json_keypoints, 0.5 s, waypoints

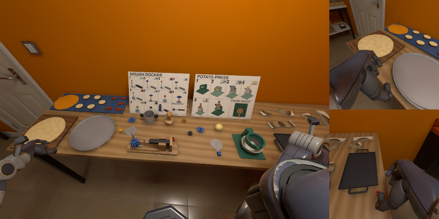R 235 -690 149, 41 -36 -84, -66 -75 0, 29, tips 16 16 107, 16 78 108, 6 43 74, -10 41 66, -21 39 59. L 527 466 119, 46 -42 -79, -68 -74 0, 30, tips 16 -16 107, 16 -77 108, 6 -43 74, -10 -40 66, -21 -39 59. Base. Head -12 46. Camera 111 -17 694, 68 -15 -72, -21 -98 0
{"right": {"points": [186.2, -646.9, 250.2, 251.2, -671.7, 149.3, 218.4, -708.6, 149.3], "thumb": [16.0, 16.1, 107.0], "index": [15.9, 77.8, 107.7], "middle": [6.2, 43.2, 74.3], "ring": [-10.2, 40.6, 66.1], "little": [-21.1, 39.3, 59.3]}, "left": {"points": [472.0, 516.6, 213.6, 509.8, 448.2, 119.3, 543.4, 484.6, 119.3], "thumb": [16.2, -15.8, 107.3], "index": [16.1, -77.4, 107.8], "middle": [6.2, -43.4, 74.0], "ring": [-9.8, -40.3, 65.8], "little": [-21.4, -39.2, 59.2]}, "base": [0.0, 0.0, 0.000], "head": [-0.213, 0.798]}

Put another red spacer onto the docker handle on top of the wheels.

{"right": {"points": [191.1, -651.7, 135.3, 251.3, -689.6, 35.6, 211.8, -719.5, 35.4], "thumb": [16.1, 16.1, 107.1], "index": [16.0, 78.1, 107.7], "middle": [6.2, 43.2, 74.4], "ring": [-10.2, 40.6, 66.2], "little": [-21.5, 39.6, 58.7]}, "left": {"points": [472.0, 516.5, 213.7, 509.7, 448.1, 119.3, 543.5, 484.8, 119.3], "thumb": [15.5, -16.0, 107.3], "index": [16.6, -77.2, 107.8], "middle": [6.2, -43.4, 74.1], "ring": [-9.8, -40.4, 65.6], "little": [-21.0, -39.4, 59.3]}, "base": [0.0, -0.2, 0.000]}
